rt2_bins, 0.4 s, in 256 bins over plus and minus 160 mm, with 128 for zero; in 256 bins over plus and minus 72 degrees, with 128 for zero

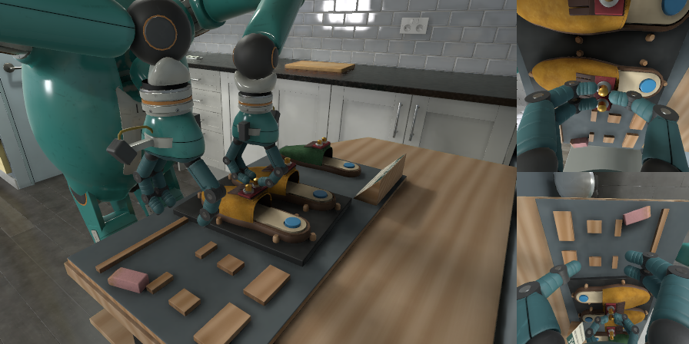R 463 -233 944, 1 1 -100, -100 -3 -1, 60, tips 0 -39 138, 12 38 139, -12 38 139. L 444 -34 899, -1 0 -100, 100 4 -1, 14, tips 0 17 129, 12 -15 131, -12 -14 130. Base. Camera 778 -489 1192, -53 73 -43, 81 58 0

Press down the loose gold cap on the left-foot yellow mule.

0 128 128 128 128 128 128 134 128 128 128 128 128 128 128 128 128 124 129 138 128 128 128 227 128 128 128 128 128 128 128 128 128 128 128 128
